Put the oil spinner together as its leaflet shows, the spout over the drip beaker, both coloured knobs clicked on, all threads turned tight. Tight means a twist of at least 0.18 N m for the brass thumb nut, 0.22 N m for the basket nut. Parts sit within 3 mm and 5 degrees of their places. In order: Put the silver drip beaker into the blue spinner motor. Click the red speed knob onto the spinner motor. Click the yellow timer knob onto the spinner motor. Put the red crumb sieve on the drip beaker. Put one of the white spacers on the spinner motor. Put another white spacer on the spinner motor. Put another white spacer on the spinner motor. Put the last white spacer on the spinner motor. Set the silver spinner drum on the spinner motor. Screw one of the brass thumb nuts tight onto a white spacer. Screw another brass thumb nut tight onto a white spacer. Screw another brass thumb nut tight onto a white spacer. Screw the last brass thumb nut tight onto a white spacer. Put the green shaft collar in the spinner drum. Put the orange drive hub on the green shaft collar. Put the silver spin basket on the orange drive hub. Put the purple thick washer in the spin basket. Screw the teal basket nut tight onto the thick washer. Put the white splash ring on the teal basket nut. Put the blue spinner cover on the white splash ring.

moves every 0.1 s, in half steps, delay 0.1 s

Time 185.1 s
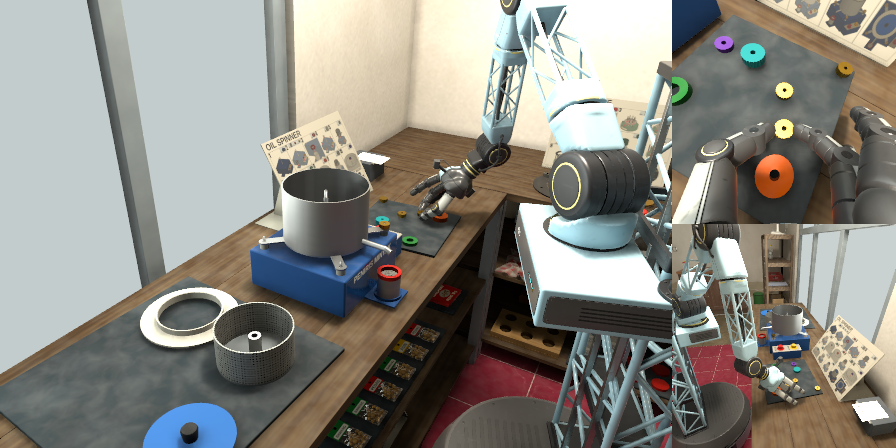C528 R566686618436577505502495600022t500476675i530595676m500521678r470595676e606523578

hold
Rt500498500m500500499
Rt500498500m500501500
Rt500495500m500504500
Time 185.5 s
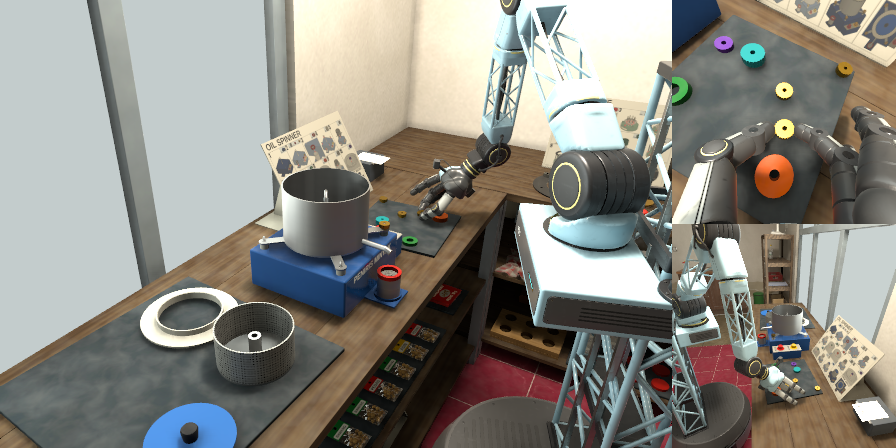C528 R566686618436577505502495600025t500476675i530596676m500523678r470595676e606523578

Rt500494500m500504500
Rt500494500
Rt500495500m500501500
hold
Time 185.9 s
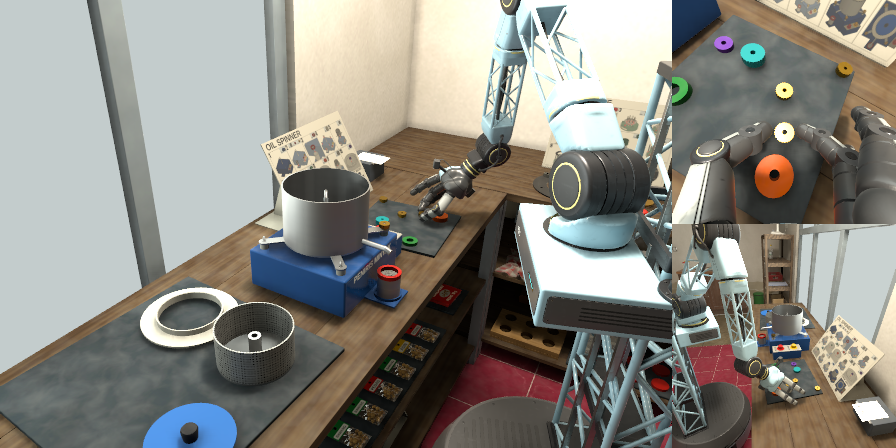C528 R566686618436577505502495600033t500471675i530596676m500527678r470595676e606523578

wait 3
Rt500500501
hold
Rt500501501
hold
Rt500501500
R498492501t500501500
R498472501
R498458501502498495500t500502500i500510494r500511494
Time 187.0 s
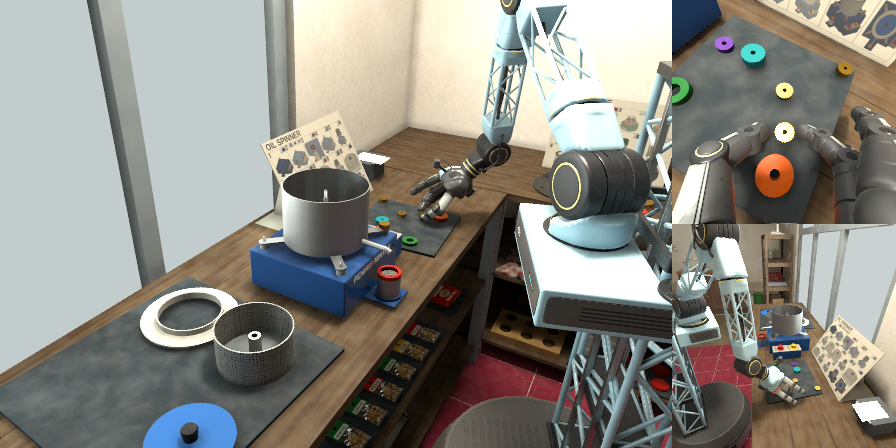C528 R566685618436577505502495600035t500470676i530596676m500527678r470595676e606522578

R497462499503494477500t500501500i500516491m500501500r500519489
R493474499506490463500i500517490r500520488
R491486499507490460500t500499500i500516489r500518488e451462447
R493492499506490463500i500513490r500511492e462474457
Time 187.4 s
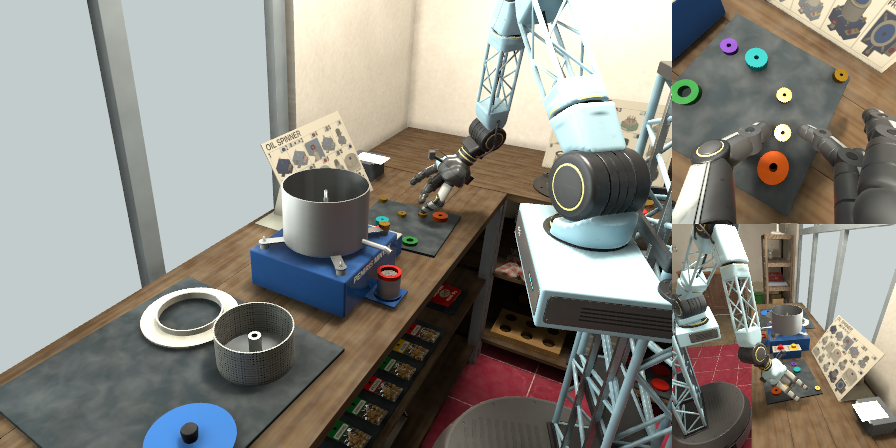C528 R565678618450587505496492600034t500471676i530612667m500528678r470614665e598512566

R496496502505490465500i500510492r500508494e455482460
R491496499505490465500i500506495r500504496e437488459
R490496498505490465500e424494458
R491498499503490466500r500501499e415502458
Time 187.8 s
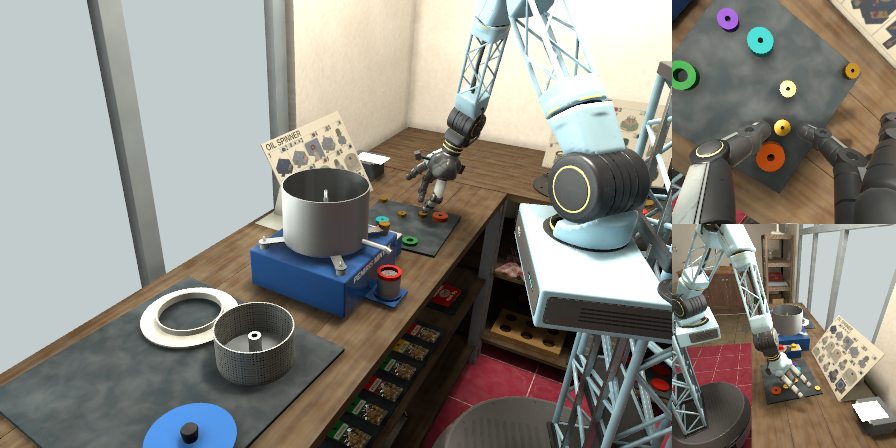C528 R565677618470595506488490599035t500470676i530623658m500528678r470623658e591509560

R491500499503490466500i500501499e409510460
R491500499501490467500e409516458
R492500501502492469500e409520458
R493502499502492469500e411526459
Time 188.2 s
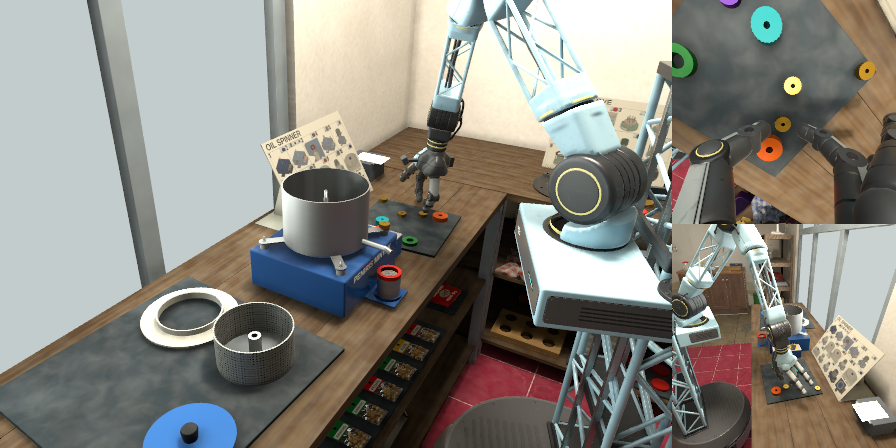C528 R564677618491599506478492597035t500470676i530624657m500528678r470625657e575510552

R494500500502494475500
hold
R502502499500498496500
hold
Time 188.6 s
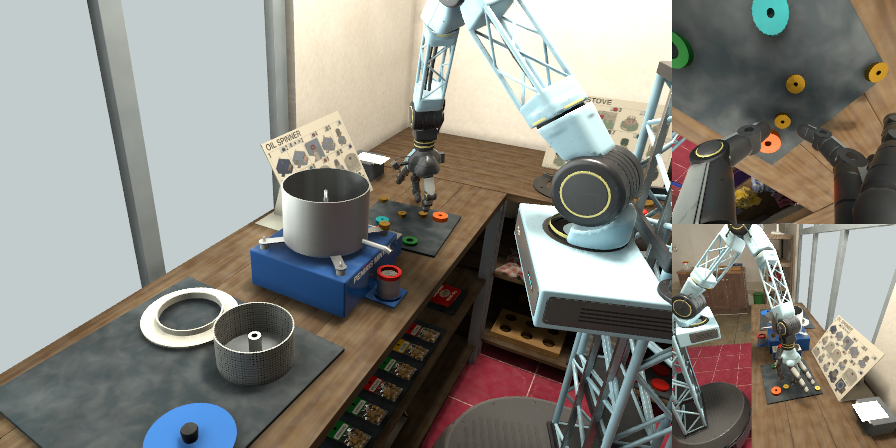C528 R563677618507600507474495596035t500470676i530625657m500528678r470624657e562514546

hold
R503508501t500501500m500498500
R510520502t500499500m500500501
R512528503t500501500m500498500
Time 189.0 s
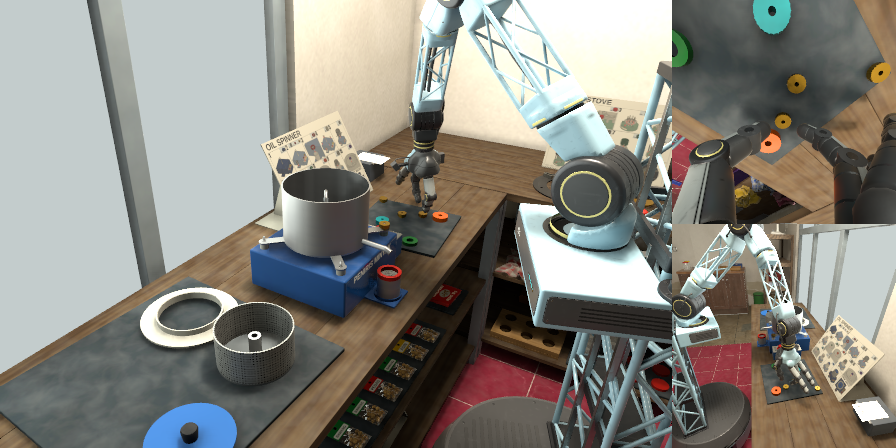C528 R564678619507599507473495596034t500470676i530625657m500527678r470624657e561515547

R509530501m500501500
R504526500m500499499
R500520500t500500501m500499500
R500512500t500503500m500495500
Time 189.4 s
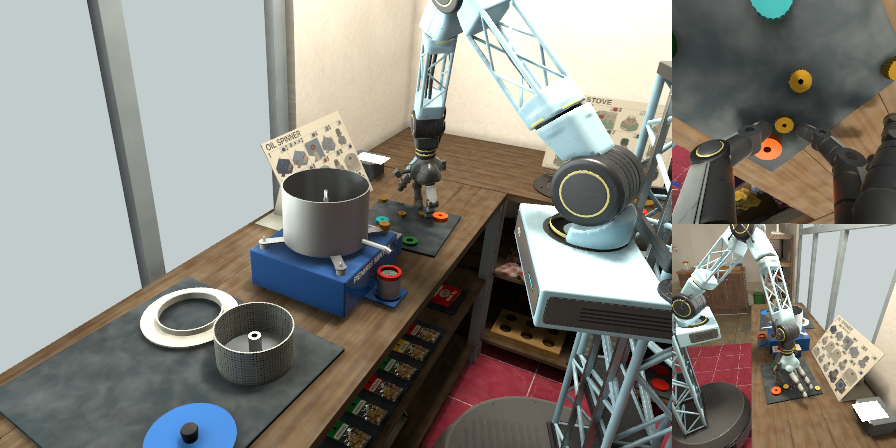C528 R565684619507599507473495596033t500471676i530625657m500527678r470624657e561519551

R500508500t500507500m500492500
Rt500510500m500495500
Rt500505500m500495500
Rt500500499m500497499
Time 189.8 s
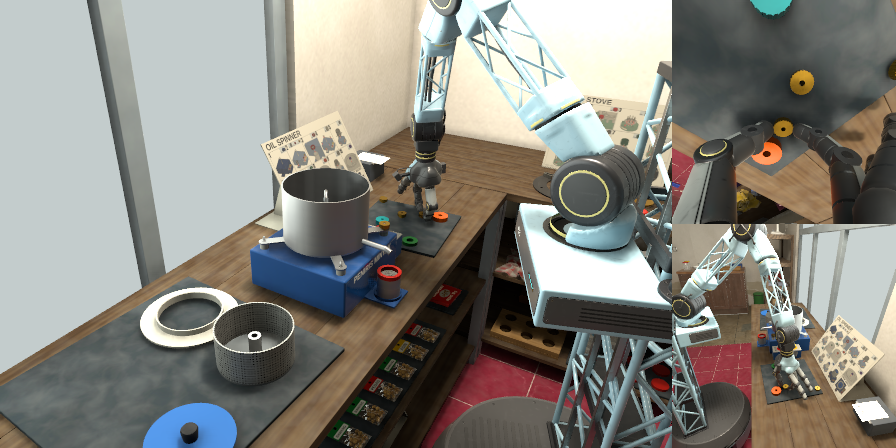C528 R565685619507599507473495596024t500475676i530625657m500522678r470624657e561519551

Rt500503498i500497503m500490497r500497503
Rt500507497i500493506m500485494r500493506
R500502500t500509497i500493506m500485494r500493506
Rt500510497i500492506r500492506
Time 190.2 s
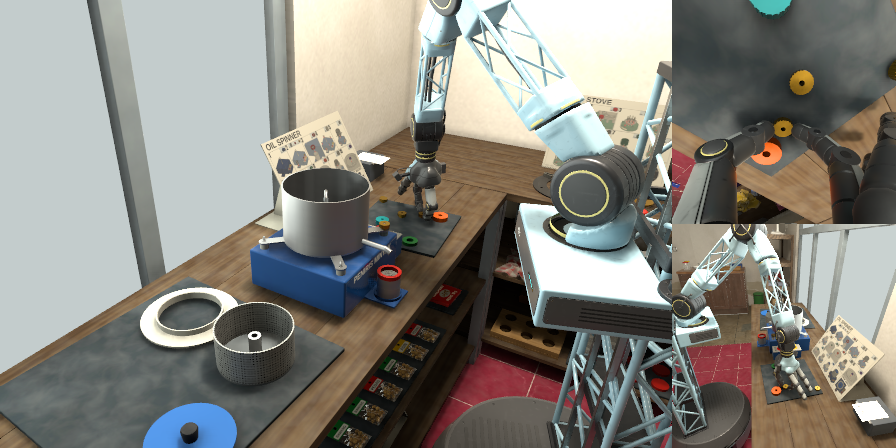C528 R565686619507599507473495596022t500475675i530620661m500520678r470620661e561519552

Ri500492506r500492506
R500494500i500492506r500492506
R499468498500496500500i500492505r500492505
R496438491500490500500i500492505r500492505
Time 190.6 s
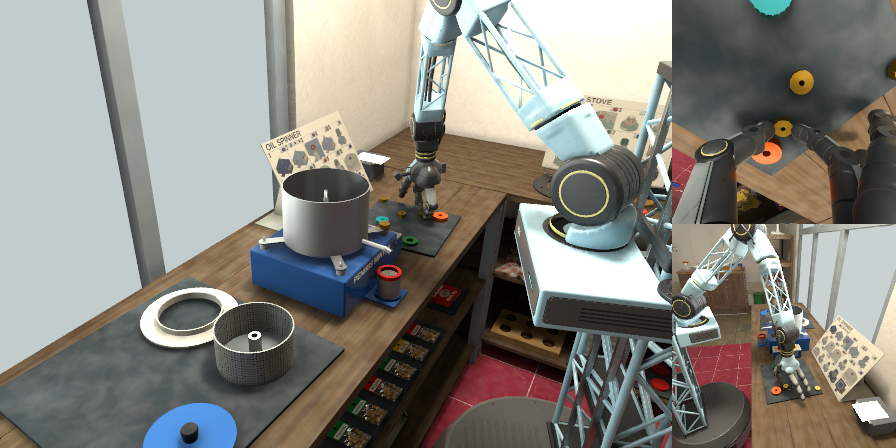C528 R565683619507599507472495596021t500475675i530610668m500520677r470610669e562517550

R490412472498480501500i500492505m500486495r500493504
R484402452498470501500i500492505r500492504
R479400435498462501500i500493504
R474406422497460499500r500494503
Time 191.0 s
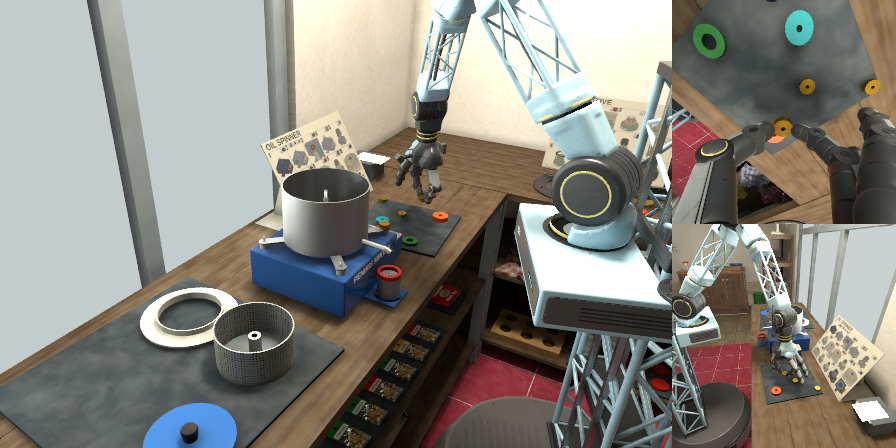C528 R563666612505600508457495590021t500475675i530602673m500520677r470602673e567507540

R470412415496458500500r500494503
R470416413496458500500
R470418408497456499500i500498501
R467420407497454499500
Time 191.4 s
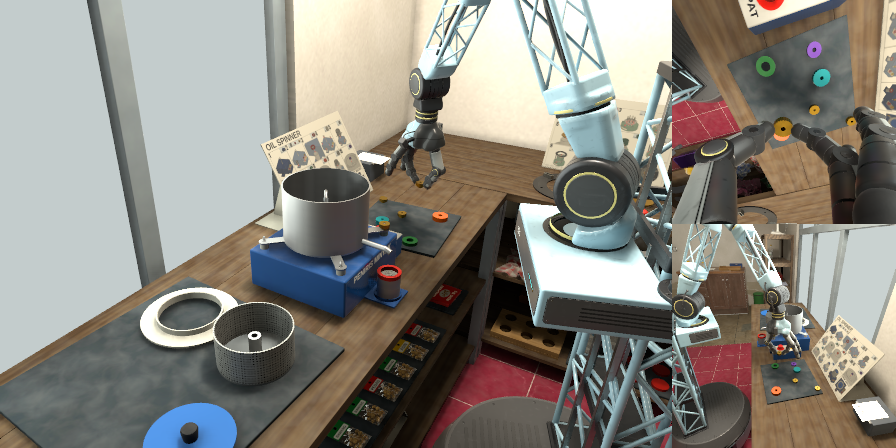C528 R557647594502600508431496572021t500475675i530599675m500520677r470595676e580492520

R464424405497454499500
R464426405497456499500
R462428401498454501500
R462432399498454501500
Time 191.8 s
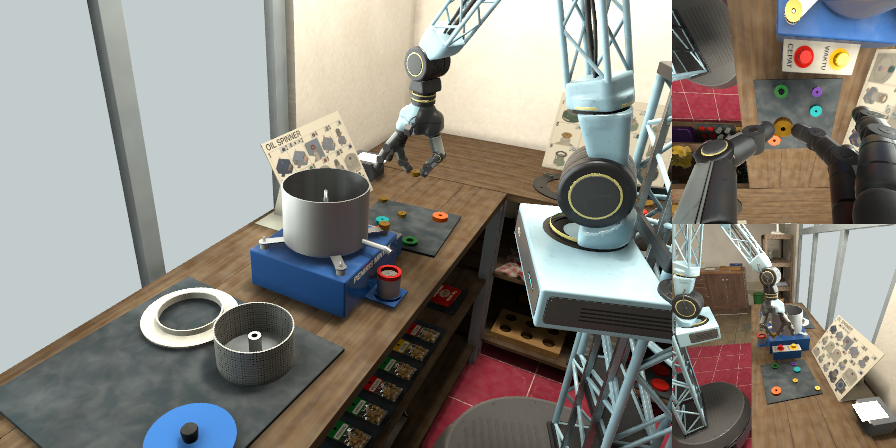C528 R549631574500600508411496546021t500475675i530597676m500520677r470595676e597483503

R459438398497456499500
R456444395497456499500
R453450394498456501500
R452458392498458501500
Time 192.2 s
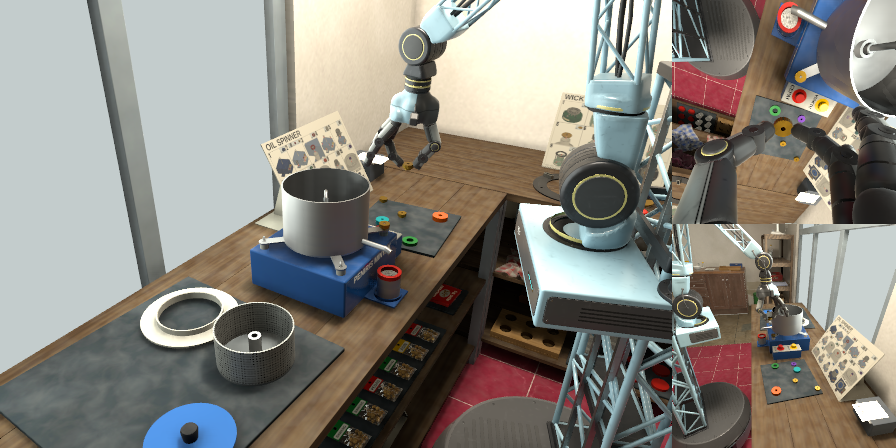C528 R539617550496600507401496510021t500475675i530597676m500520677r470595676e618479490

R447470390498460501500
R442482388498464501500
R438498389498466501500
R435514393500468500500
